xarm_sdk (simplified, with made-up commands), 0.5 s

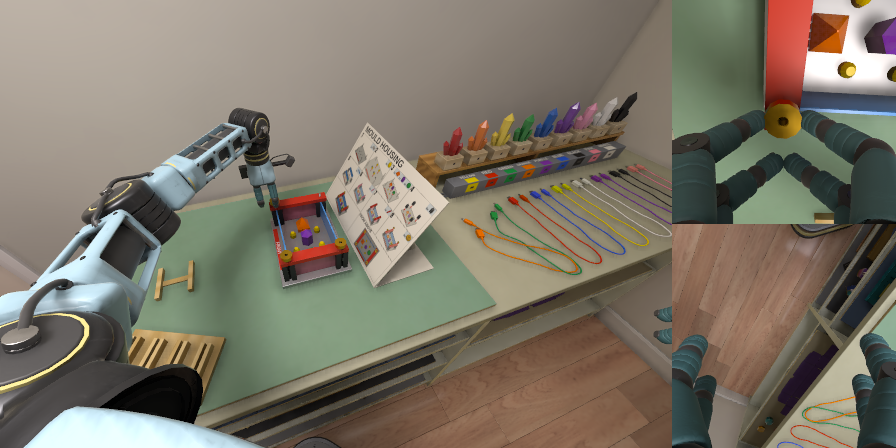R 431 -339 274, 0 0 -100, 24 97 0, 112, tips 19 -66 131, 19 66 131, -19 66 131, -19 -66 131. L 552 467 118, 0 0 -100, -68 -73 0, 22, tips 19 18 131, 19 -20 131, -19 -8 127, -19 8 127. Base. Head 27 45. Camera 127 37 602, 63 32 -71, 45 -89 0
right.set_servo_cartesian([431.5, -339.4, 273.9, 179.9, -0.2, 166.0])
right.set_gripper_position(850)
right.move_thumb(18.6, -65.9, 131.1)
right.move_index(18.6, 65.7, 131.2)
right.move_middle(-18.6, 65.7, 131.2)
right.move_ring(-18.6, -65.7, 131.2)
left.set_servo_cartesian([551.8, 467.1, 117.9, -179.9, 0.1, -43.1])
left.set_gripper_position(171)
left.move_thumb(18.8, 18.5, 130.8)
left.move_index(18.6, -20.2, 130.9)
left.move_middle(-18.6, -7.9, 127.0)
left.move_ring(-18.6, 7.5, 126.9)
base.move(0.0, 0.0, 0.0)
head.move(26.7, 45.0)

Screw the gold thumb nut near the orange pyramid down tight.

right.set_servo_cartesian([431.4, -339.4, 273.9, 179.9, -0.2, 166.0])
left.set_servo_cartesian([557.8, 472.3, 118.4, -180.0, 0.5, -66.5])
left.set_gripper_position(56)
left.move_thumb(18.9, 11.5, 128.8)
left.move_index(19.6, -9.3, 127.9)
left.move_middle(-18.6, -11.0, 128.1)
left.move_ring(-18.6, 10.6, 128.0)
base.move(0.1, -0.1, 0.0)
